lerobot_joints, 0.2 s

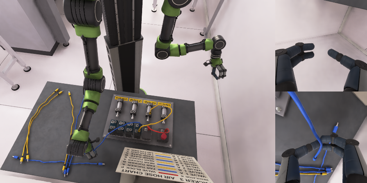R joints 31 12 76 -7 -112 -35, 465 -425 60, 27 14 -95, 96 -2 27, 0, tips 0 -9 129, 12 7 130, -12 8 131. L joints 64 -9 120 20 -99 -74, 384 479 244, 87 -17 -47, -43 21 -88, 31, tips 0 24 129, 12 -24 130, -12 -24 130. Torso joints 779. Base. Camera 711 -266 1073, -46 22 -86, 39 92 2
{"right_j1.pos": 31.2, "right_j2.pos": 12.2, "right_j3.pos": 75.7, "right_j4.pos": -7.0, "right_j5.pos": -112.2, "right_j6.pos": -35.4, "right_grip.pos": 0, "right_thumb_x.pos": 0.0, "right_thumb_y.pos": -8.7, "right_thumb_z.pos": 128.9, "right_index_x.pos": 11.5, "right_index_y.pos": 7.0, "right_index_z.pos": 130.3, "right_middle_x.pos": -11.5, "right_middle_y.pos": 7.7, "right_middle_z.pos": 130.5, "left_j1.pos": 63.6, "left_j2.pos": -8.8, "left_j3.pos": 119.7, "left_j4.pos": 20.3, "left_j5.pos": -99.3, "left_j6.pos": -73.7, "left_grip.pos": 24, "left_thumb_x.pos": 0.0, "left_thumb_y.pos": 24.2, "left_thumb_z.pos": 129.4, "left_index_x.pos": 11.5, "left_index_y.pos": -23.5, "left_index_z.pos": 130.2, "left_middle_x.pos": -11.5, "left_middle_y.pos": -23.5, "left_middle_z.pos": 130.2, "t1.pos": 779.3, "forward.pos": 0.0, "left.pos": 0.0, "turn_left.pos": 0.0}

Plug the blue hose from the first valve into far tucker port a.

{"right_j1.pos": 32.6, "right_j2.pos": 7.6, "right_j3.pos": 81.4, "right_j4.pos": -7.9, "right_j5.pos": -113.6, "right_j6.pos": -36.7, "right_grip.pos": 0, "right_thumb_x.pos": 0.0, "right_thumb_y.pos": 0.2, "right_thumb_z.pos": 123.5, "right_index_x.pos": 11.5, "right_index_y.pos": 0.9, "right_index_z.pos": 127.3, "right_middle_x.pos": -11.5, "right_middle_y.pos": 0.7, "right_middle_z.pos": 127.2, "left_j1.pos": 63.5, "left_j2.pos": -8.8, "left_j3.pos": 119.7, "left_j4.pos": 20.3, "left_j5.pos": -99.3, "left_j6.pos": -73.7, "left_grip.pos": 25, "left_thumb_x.pos": 0.0, "left_thumb_y.pos": 24.4, "left_thumb_z.pos": 129.5, "left_index_x.pos": 11.5, "left_index_y.pos": -23.8, "left_index_z.pos": 130.3, "left_middle_x.pos": -11.5, "left_middle_y.pos": -23.8, "left_middle_z.pos": 130.3, "t1.pos": 779.3, "forward.pos": -0.1, "left.pos": 0.0, "turn_left.pos": 0.0}
